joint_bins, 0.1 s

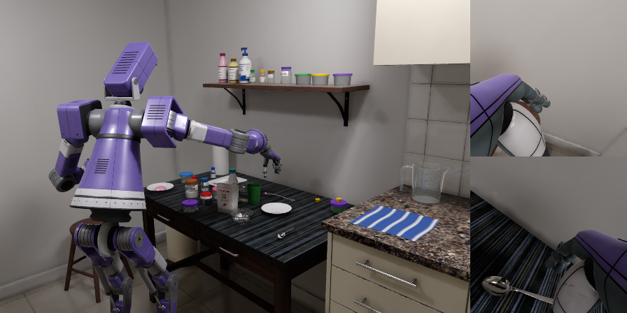R joints 73 60 -55 60 51 -51 40, 575 -545 152, 0 0 -100, 82 -57 0, 79, tips 15 0 124, 24 93 126, 7 94 125, -10 40 66. L joints 24 33 -25 121 -25 -79 133, 510 262 180, 80 -17 -57, -21 -98 0, 96, tips 15 9 124, 23 -102 125, 7 -103 126, -10 -40 66. Torso joints 473. Base. Camera -1360 -802 710, 95 22 -23, 22 -97 -2

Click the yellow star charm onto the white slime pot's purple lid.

128 128 128 129 128 128 128 209 128 128 128 128 128 128 128 128 128 128 128 128 128 128 128 128 128 128 128 255 128 128 128 128 128 128 128 128 128 128 128 128 128 128 121 128
